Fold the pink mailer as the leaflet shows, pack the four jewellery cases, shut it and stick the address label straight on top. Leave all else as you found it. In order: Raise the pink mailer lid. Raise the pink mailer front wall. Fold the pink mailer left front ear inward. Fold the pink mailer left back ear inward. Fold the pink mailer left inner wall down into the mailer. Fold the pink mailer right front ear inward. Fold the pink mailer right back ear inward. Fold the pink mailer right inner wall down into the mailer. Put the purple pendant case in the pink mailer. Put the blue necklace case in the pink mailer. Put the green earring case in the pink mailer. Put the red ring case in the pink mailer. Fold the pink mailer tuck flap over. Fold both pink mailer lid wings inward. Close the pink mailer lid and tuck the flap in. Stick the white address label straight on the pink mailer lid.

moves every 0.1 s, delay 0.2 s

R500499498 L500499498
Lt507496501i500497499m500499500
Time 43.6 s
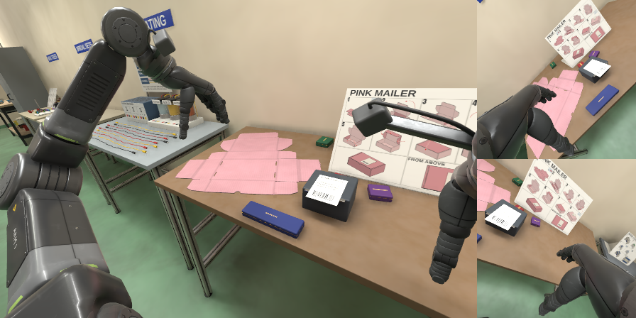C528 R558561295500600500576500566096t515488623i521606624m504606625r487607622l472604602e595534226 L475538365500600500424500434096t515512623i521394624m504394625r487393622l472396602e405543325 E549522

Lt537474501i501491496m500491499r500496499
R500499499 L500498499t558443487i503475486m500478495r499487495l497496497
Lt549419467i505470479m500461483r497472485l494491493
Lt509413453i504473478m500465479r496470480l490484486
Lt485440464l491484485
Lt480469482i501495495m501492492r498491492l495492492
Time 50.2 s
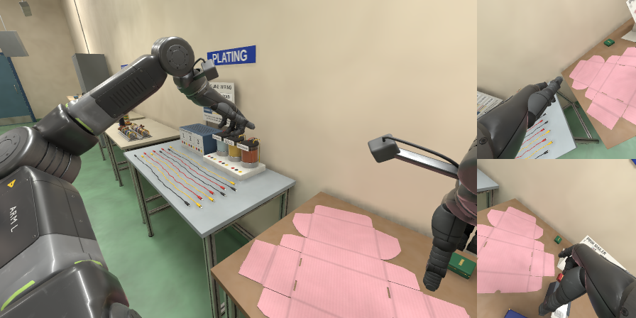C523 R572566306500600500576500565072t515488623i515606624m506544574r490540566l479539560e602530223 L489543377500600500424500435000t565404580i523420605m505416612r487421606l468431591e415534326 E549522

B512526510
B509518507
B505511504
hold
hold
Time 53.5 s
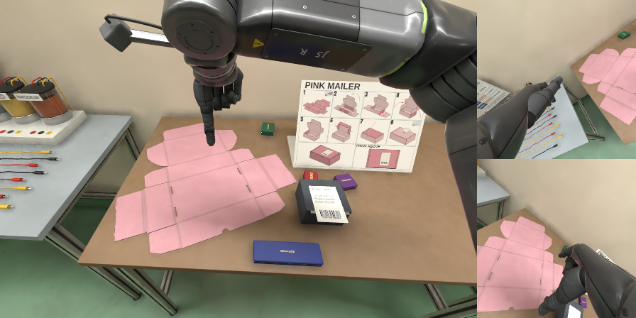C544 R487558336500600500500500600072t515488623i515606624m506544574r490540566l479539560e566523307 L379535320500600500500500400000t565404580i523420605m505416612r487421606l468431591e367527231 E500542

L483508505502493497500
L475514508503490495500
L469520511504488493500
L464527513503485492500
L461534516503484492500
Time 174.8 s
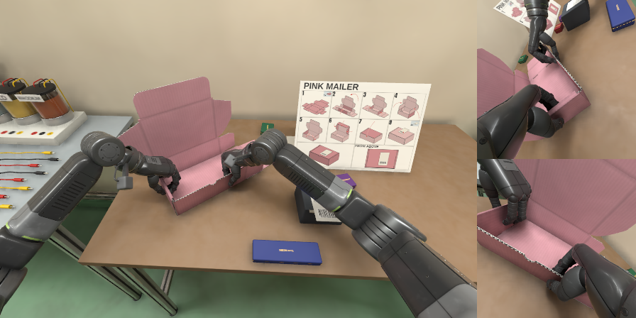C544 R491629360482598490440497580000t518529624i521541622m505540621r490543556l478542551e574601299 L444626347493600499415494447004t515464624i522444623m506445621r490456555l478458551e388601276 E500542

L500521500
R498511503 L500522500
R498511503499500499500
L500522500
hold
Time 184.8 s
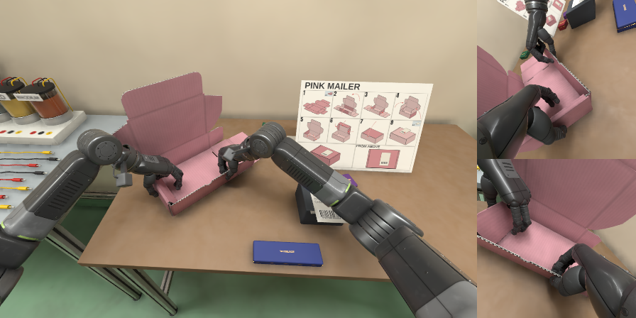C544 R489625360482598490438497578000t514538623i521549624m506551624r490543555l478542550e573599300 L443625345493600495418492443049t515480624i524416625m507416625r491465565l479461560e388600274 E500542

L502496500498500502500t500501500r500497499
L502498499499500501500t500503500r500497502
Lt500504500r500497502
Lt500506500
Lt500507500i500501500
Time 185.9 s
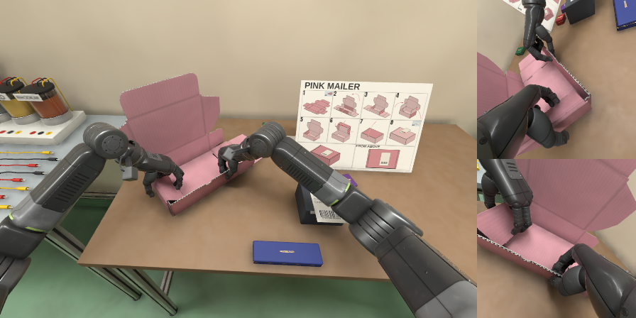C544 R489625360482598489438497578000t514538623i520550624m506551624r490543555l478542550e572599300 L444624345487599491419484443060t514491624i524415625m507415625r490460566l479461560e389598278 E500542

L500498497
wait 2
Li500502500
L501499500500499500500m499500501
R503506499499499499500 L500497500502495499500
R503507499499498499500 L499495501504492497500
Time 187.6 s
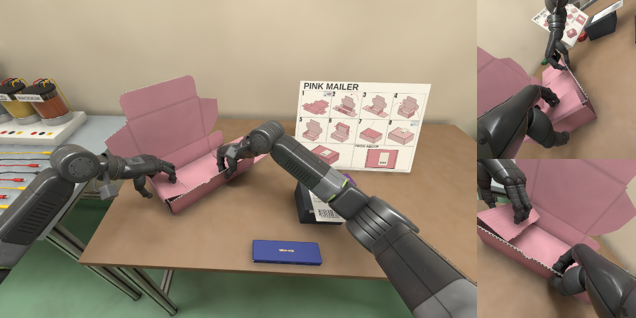C544 R488625363483598488432497573000t516537624i521549624m506548623r490543555l478542550e570598302 L442620345513599512428517433060t514491624i524416625m507416625r490460566l479461560e382603262 E500542

R499515505
R500515504
hold
Lm499500501
hold
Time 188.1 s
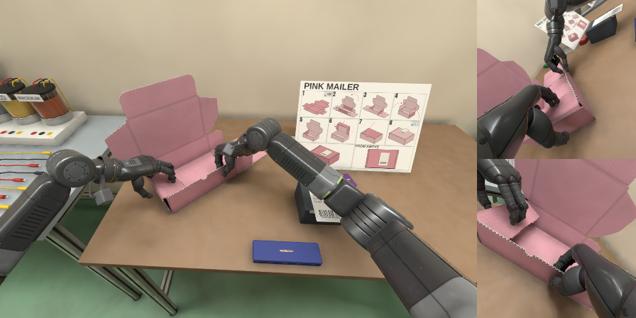C544 R486625365483598488432497573000t516537623i521549624m506548623r490543555l478542550e568597303 L441620345515598514428521434060t514491624i524416625m507416625r490460566l479461560e381603260 E500542

L500501502
hold
hold
hold
L500502504
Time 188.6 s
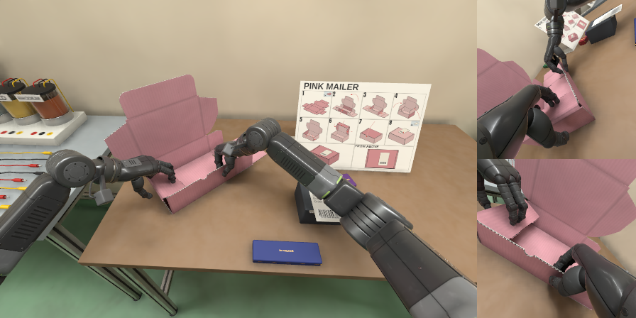C544 R486625365483598488432497573000t516537623i521549624m506548623r490543555l478542550e568597303 L441620345515598514428521434061t514491624i524416625m506415626r490460566l479461560e381603260 E500542

L500502505
L500502504m500501499
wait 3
R503515500 L497501506500501500500t501495500i500504500m501500500
L495501510t501494500i500505500
R504515499 L495501508499502500500i499500500
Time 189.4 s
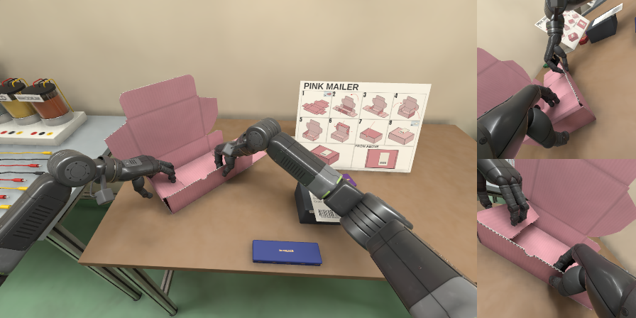C544 R486625365483598488432497573000t516537623i521549624m506548623r490543555l478542550e568597303 L441620346515598514428521434061t514491624i524416625m506415625r490460566l479461560e381603260 E500542

R504515498 L497502504499502500500t500496500i500499500
L498503501499502500500t500496500m499500500
L499504500500502501500
L499505500499502501500t500497500
L499505500499501501500t500497500
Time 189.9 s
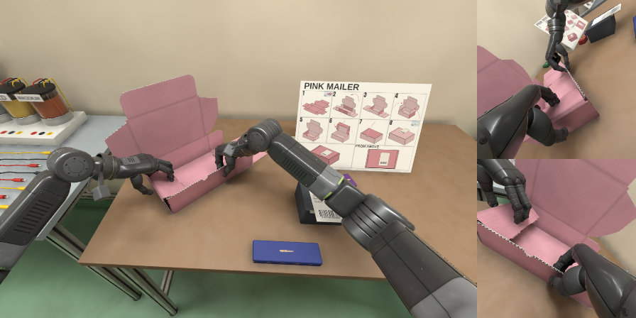C544 R487625364483598488432497573000t516538623i521549624m506549623r490543555l478542550e569597303 L439621348516598513426521437054t515484624i524416625m507415625r490460566l479461560e382603261 E500542

L499505500499500501500i500501500
L499504500t500497500i500501500
L499503500i500501500
L499502500t500498500
Lt500498500i500501500m501500500
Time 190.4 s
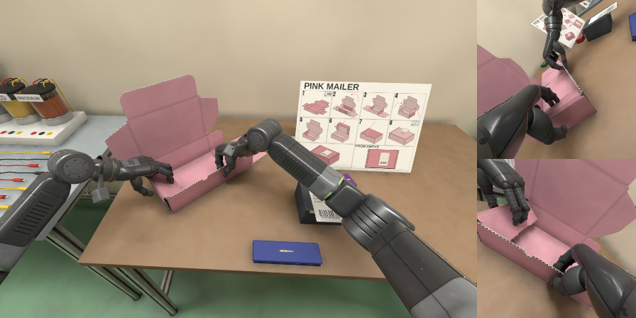C544 R487625364483598488432497573000t516538623i521549624m506549623r490543555l478542550e569597302 L439623347515598513424520438050t515480624i524415625m506414625r490460566l479461560e382603261 E500542

Li500501500
Lt499498500
Li500501500
Lt500498500
Lt500498500
hold
Lt500498500
Lt501493500i497500500m497500500
Lt501490500i497512500m497512500
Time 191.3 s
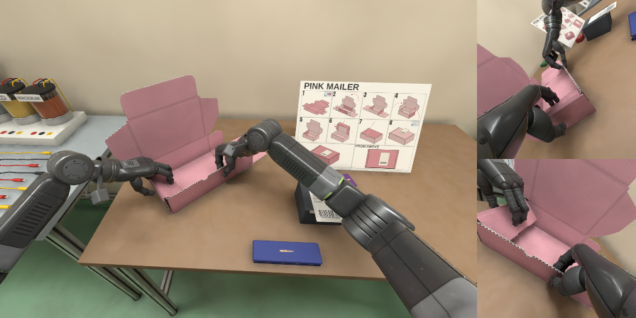C544 R487625364483598488432497573000t516538623i521549624m506549623r490543555l478542550e569597302 L438623347515598513424520437046t515475624i524413625m507413625r490460566l479461560e381603260 E500542

Lm498511500
Lm500509500
Lt500494499i500504500m500503500
Lt501490498i500501501m500500501
Lt501487496
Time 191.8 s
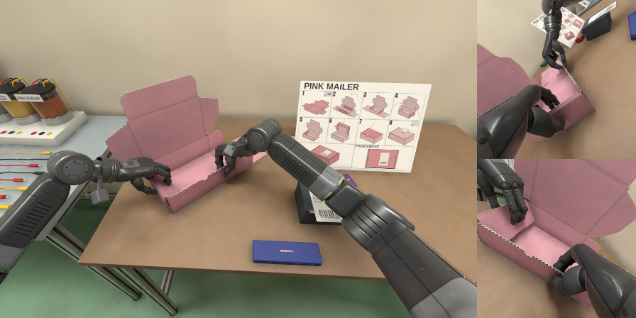C544 R487625364483598488432497573000t516538623i521549624m506549623r490543555l478542550e569597303 L438623346515598513424520438030t516467625i521422625m504422625r490460566l479461560e381603260 E500542

Lt501487496i500502500m499504500
Lt500490496i500505500m499507500
Lt500492496m499507499
hold
hold
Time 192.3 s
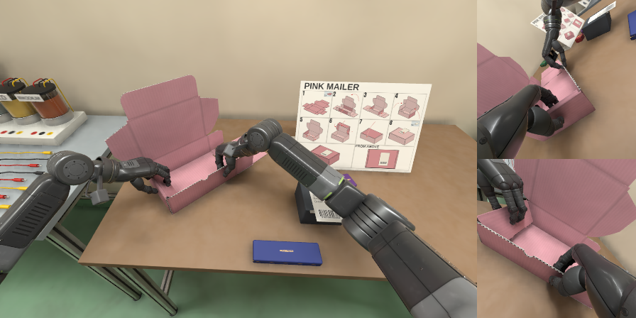C544 R487625364483598488432497573000t516538623i521549624m506549623r490543555l478542550e569597303 L438624346515598513424519438023t516462624i521424626m503424627r490460566l479461560e381603260 E500542

hold
Lt499500500i502507498m503504498r500500499l500500499
Lt500493497i501511497m503508497r500500497l500500497
L501501502t501485495i501512497m502510497
Lt502483494i500508499m501506499r500500497l501500497
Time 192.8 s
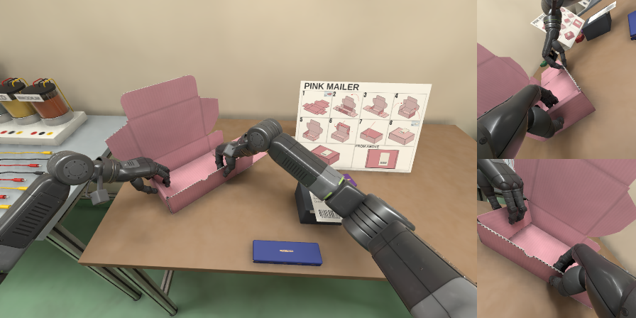C544 R487625364483598488432497573000t516538623i521549624m506549623r490543555l478542550e569597303 L438624346515598513424520438021t516464623i523428626m504427625r490460566l479461559e381603260 E500542

Lt502484494r500500497l501499498
Lt502484494m500502500l501499498
Li499504499m500503499r500500497l500500498
L503501502t502484494i499505499l500500498
Lt503484494m500503500r500499497l500500498
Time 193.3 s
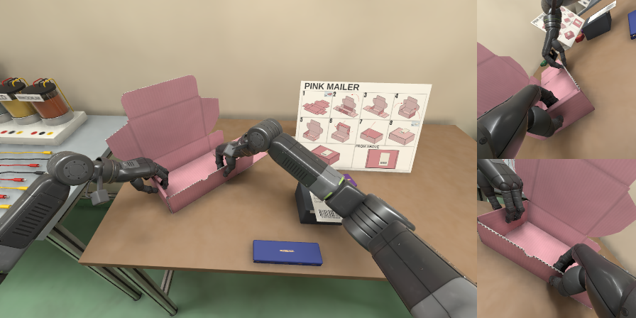C544 R487625364483598488432497573000t516538623i521549624m506549623r490543555l478542550e569597303 L438624346515598513424519437010t516459622i523435625m506434624r490460561l479460555e382603260 E500542

Lm500503500l500499498
L503502503i500504499r500499498l500499498
Lt504484493
Lr499499499l500499499
Ll500499499
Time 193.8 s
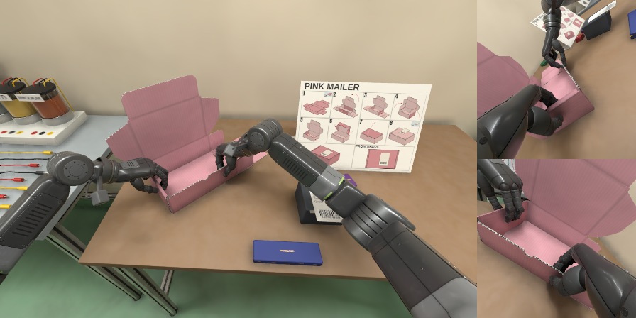C544 R487625364483598488432497573000t516538623i521549624m506549623r490543555l478542550e569597303 L438624347515598513424519437008t516459623i523436625m506436624r490459558l479459552e382603260 E500542

Lr500499499
Lt504485493r500499499
Lr500499499
L503502502
L502502501t504484493
L501502500m499501499
L501502499t504484493
hold
L501503500t504484493i500505499m500503499
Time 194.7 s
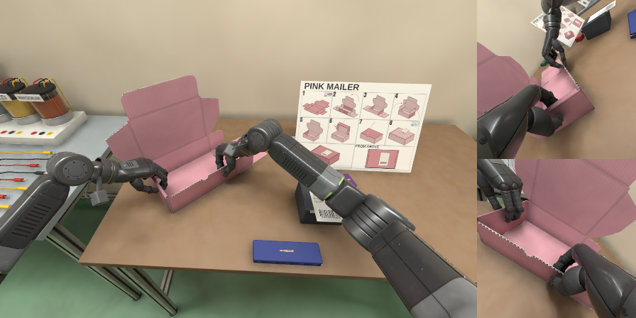C544 R487625364483598488432497573000t516538623i521549624m506549623r490543555l478542550e569597303 L437624346515598513424520438007t517458622i523436625m506436624r490457556l478458551e381603260 E500542

hold
L501504500
L502506500t505484493
L502508500
L502511500
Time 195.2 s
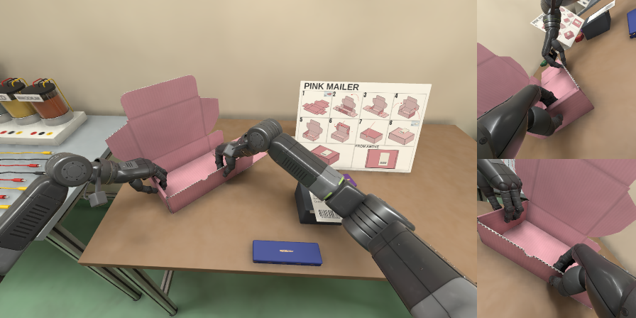C544 R487625364483598488432497573000t516538623i521549624m506549623r490543555l478542550e569597303 L437624346515598513424520438006t517457622i524436625m505435624r490457557l478458551e381603259 E500542

L501514500
L501516500
L502518500t500488495i499506498m500505498
L502520500i499506498
L502521500
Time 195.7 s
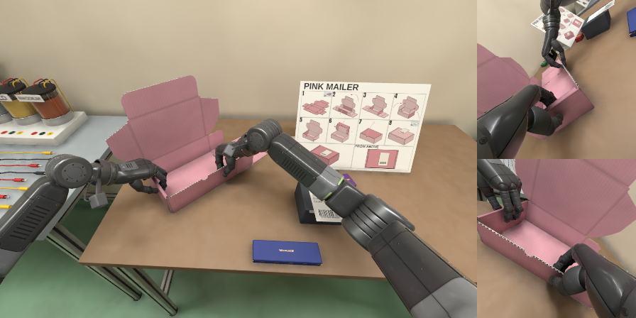C544 R487625365483598489432496573000t516538623i521550624m506549623r490543555l478542550e568597303 L437625347514598515424521438005t517456622i524437625m505436624r490456557l478458551e381603259 E500542

L501522500
L501522500
hold
hold
hold
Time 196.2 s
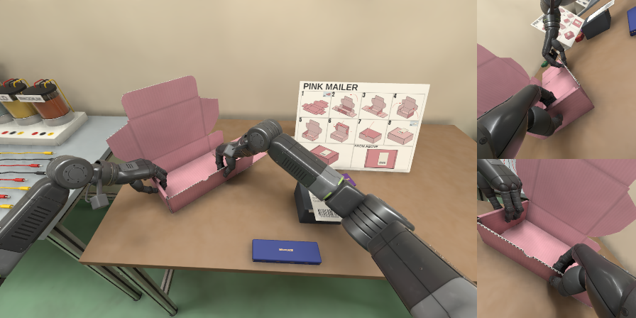C543 R487625365483598489432497573000t516538623i521549624m506549623r490543555l478542550e568597304 L437625348515598516424522439005t517457622i524438624m506437623r490456557l478458551e381604260 E500542

hold
hold
L501522499t500489496i499505499m500503499
L500523499t500490497i499504499m500502499
L500524499t500491497i499503499
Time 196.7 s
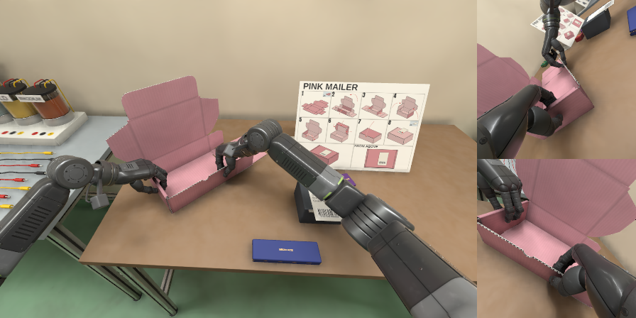C543 R487625365483598489432497573000t516538623i521549624m506549623r490543555l478542550e568597304 L437625348514598516424521439005t517457622i524438624m506437623r490456557l478458551e381604260 E500542

L500525499t500492498m500501500
hold
L500526498
Lt500492497i500502499
L500525498
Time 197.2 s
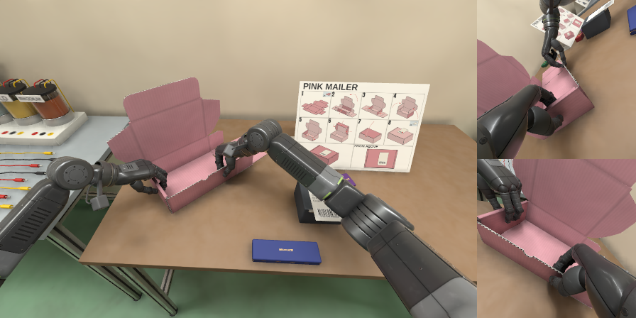C543 R486625365483598489432496573000t516538623i521550624m506549623r490543555l478542550e568597304 L436626348515597517424522439006t516458623i523438624m506437624r490456557l478458551e381604259 E500542

L500526498
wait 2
L500525498t501483493i499507498m500505498r500501499l500501501
L500524498t503472485i498513496m500511495
L500523498t504469483i498514495m500512494
L500522499t504469483i498514495l501500499
Lm499512494
L500521499
Ll500499500
hold
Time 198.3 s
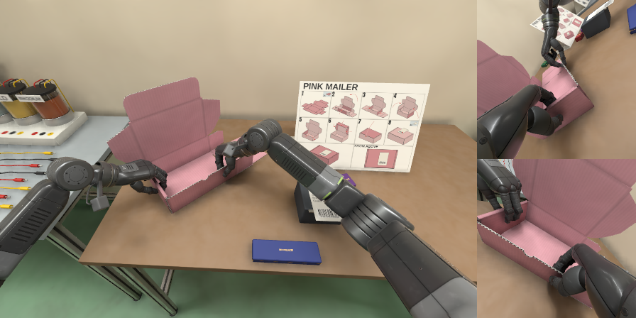C543 R486625365483598488432497573000t516538623i521550624m506549623r490543555l478542550e568597304 L436626347514597517424522439004t516457622i523439624m506438623r490456557l479459551e381604259 E500542

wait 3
L500519499t502484493i499507498m500506498r500500499
L500517499t501500500i500501500m500501500r500500501
L500514499t500501500i500499500m500499500r500500501
L500511500t500501500i500499500m500498500r500501500
L500507500t500502500i500498500
L500503500t500502500i500498500m500498500
L501500501t500503500i500497500m500497500
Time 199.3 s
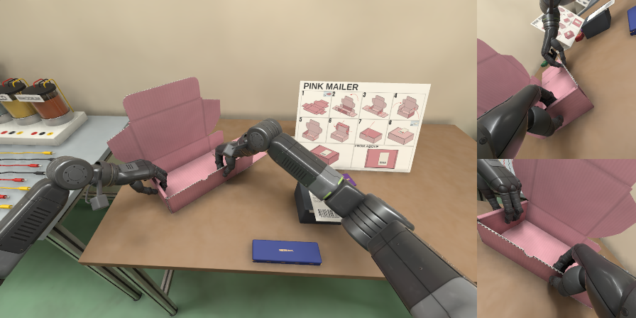C544 R487625365483598488432497573000t516538623i521549624m506549623r490543555l478542550e568597303 L437625347515598516424521438008t516460623i523437625m506436624r490456557l478458551e381603259 E500542

L501498501i500499500m500498500
L501497501t500501500i500501500m500501500r500499500
Lt500501500i500503500m500503500r500500501
L501499502t500507501i500501500m500502500r500502503l500500503
Lt499508501m500500501r500501503l501502505
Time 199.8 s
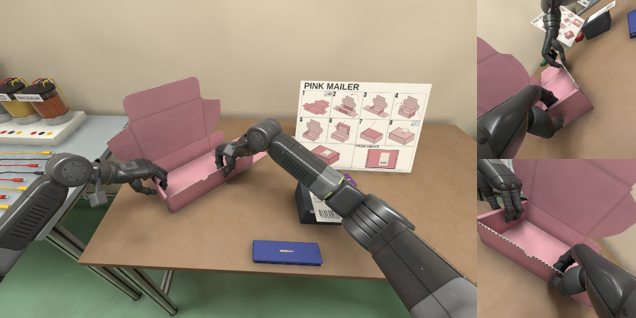C544 R487625364483598488432497573000t516538623i521549624m506549623r490543555l478542550e569597302 L437624346515598513424520438013t516463623i523435625m506434624r490456557l478458551e381603259 E500542

Li500499500
Lr500500502
Lt500502500m500499500r500500502l500501503
Li500499500
Lt500502501r500500502
L501500500i500499501l500500502
Lr500501501
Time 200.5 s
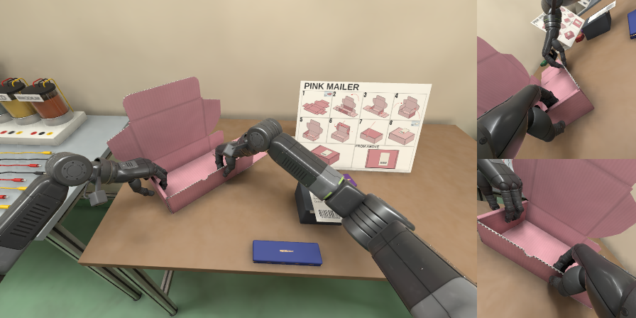C544 R487625364483598488432497573000t516538623i521549624m506549623r490543555l478542550e569597302 L437624346515598513424520437022t515471624i523435625m506434625r490457563l478461558e381603259 E500542

Lr500501501
hold
Lr500501501
hold
L501501501t500494500i500506500m501504501r500501501
L501502501r500501501
R503513500 L501503501i500507499m500505500
R503510500 L501505501t500495499i500501499m500500499
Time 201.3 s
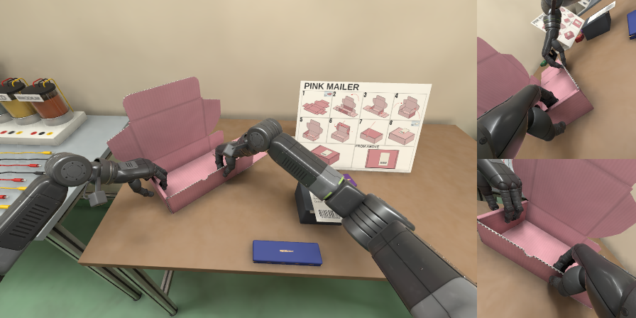C544 R487625364483598488432497573000t516538623i521550624m506549623r490543555l478542550e569597303 L437624346515598513424520437021t515471625i523435626m506435625r490459565l478461560e381603259 E500542

R503507500 Lt500495499
R503503500 L500503500t500496500
R502502499 L499503499t500497500
R501502497500501499500 L498503498499501500500t500497500
R499502491500503500500 L495503496499503500500t500497500
